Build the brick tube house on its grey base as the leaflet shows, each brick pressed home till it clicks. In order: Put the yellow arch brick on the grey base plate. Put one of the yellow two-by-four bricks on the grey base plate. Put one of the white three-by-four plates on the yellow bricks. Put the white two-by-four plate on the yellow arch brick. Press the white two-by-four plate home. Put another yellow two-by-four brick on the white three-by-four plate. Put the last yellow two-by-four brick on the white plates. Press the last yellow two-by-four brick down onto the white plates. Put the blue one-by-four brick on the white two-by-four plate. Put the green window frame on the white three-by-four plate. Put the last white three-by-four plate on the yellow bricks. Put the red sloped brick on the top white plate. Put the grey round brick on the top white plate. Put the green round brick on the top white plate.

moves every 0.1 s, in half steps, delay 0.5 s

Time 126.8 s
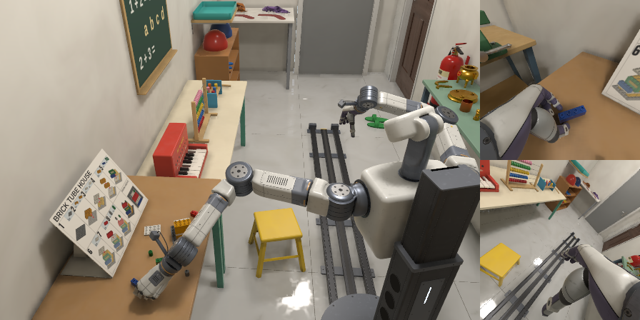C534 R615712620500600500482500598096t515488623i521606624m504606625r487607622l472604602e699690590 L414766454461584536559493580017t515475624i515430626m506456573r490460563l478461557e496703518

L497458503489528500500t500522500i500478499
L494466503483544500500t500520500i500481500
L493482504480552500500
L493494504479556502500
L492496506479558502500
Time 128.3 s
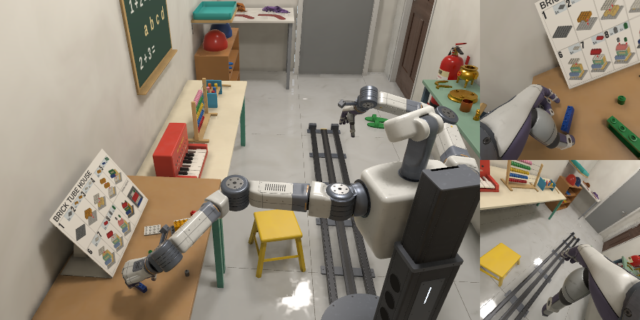C534 R615712620500600500482500598096t515488623i521606624m504606625r487607622l472604602e699690590 L411756456492596525600509497051t515498624i515409626m506456574r490460566l479461560e492707503

L496504507483546500500
L497512506487534502500
L499516504493520502500
L499514501
L500510500
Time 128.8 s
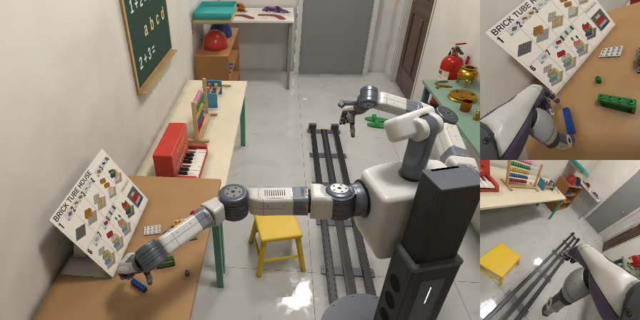C534 R615712620500600500482500598096t515488623i521606624m504606625r487607622l472604602e699690590 L410756458500600508585505448051t515498624i515409626m506456574r490460566l479461560e490708492

L500504500
hold
hold
hold
hold
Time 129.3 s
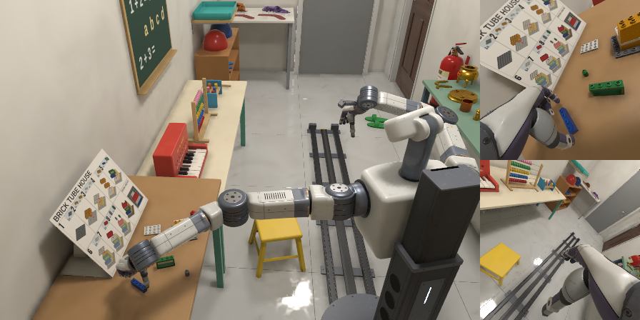C534 R615712620500600500482500598096t515488623i521606624m504606625r487607622l472604602e699690590 L410759458500600500572500430051t515498624i515409626m506456574r490460566l479461560e490708485

L497502497500492500500
L494506497500482500500
L491516497499480499500
L494524497499484499500
L497528497500490500500
L499526499
hold
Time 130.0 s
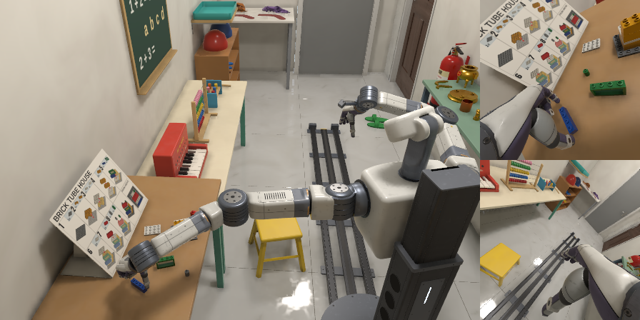C534 R615712620500600500482500598096t515488623i521606624m504606625r487607622l472604602e699690590 L409759458500600500575500433051t515498624i515409626m506456574r490460566l479461560e490708486

L500504500
hold
Lt500495500i500504500
hold
Lt500495500i500504500
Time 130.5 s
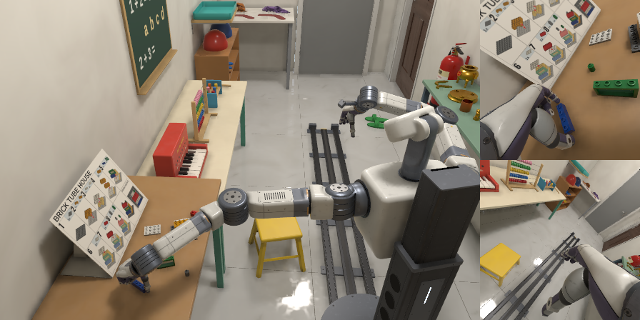C534 R615712620500600500482500598096t515488623i521606624m504606625r487607622l472604602e699690590 L408765458500600500581500441051t515498624i515409626m506456574r490460566l479461560e490709488

Lt500495500i500504500
Li500504500
Lt500496500i500504500
Lt500495500i500505500
Lt501482499i501517499m500500498r500500497l500499498
Lt502471495i503528495m500500497l501500497
Lt502468494i503531494m500500497r500500497l501499497
L500496500t502467493i503533493m500500497r500500497l501499497
L500484500m500500497r500500497
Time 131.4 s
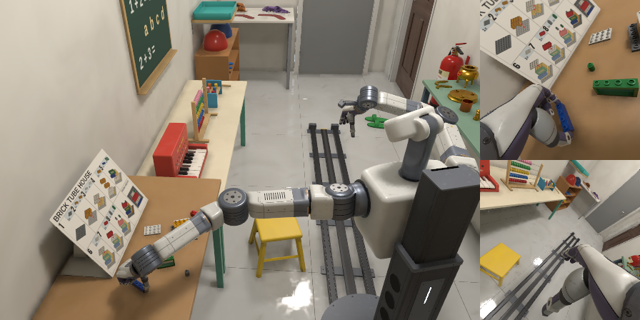C534 R615712620500600500482500598096t515488623i521606624m504606625r487607622l472604602e699690590 L408765458500600500581500441040t515491624i515415626m506456574r490460566l479461560e490709488

L500476500m500500497r500500497l500500498
L500474500m500500497r500500497l500500498
L500480500
L500490500m500500497r500499498l500499498
hold
hold
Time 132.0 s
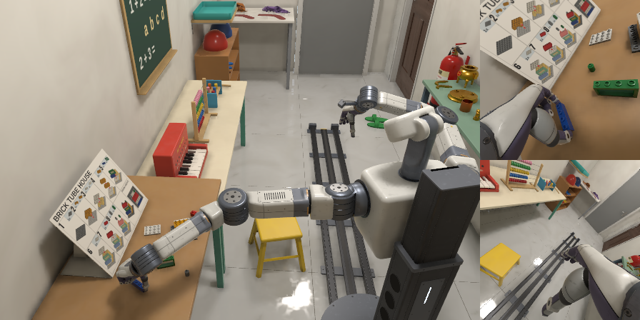C534 R615712620500600500482500598096t515488623i521606624m504606625r487607622l472604602e699690590 L408764458500600500581500441037t515489625i515417625m507456569r490460561l479460555e490709488

Lm500499498r499499499l500499499
L500492500
L501478501
L504458507500498500500r500499499l500500499
L504440515500494500500
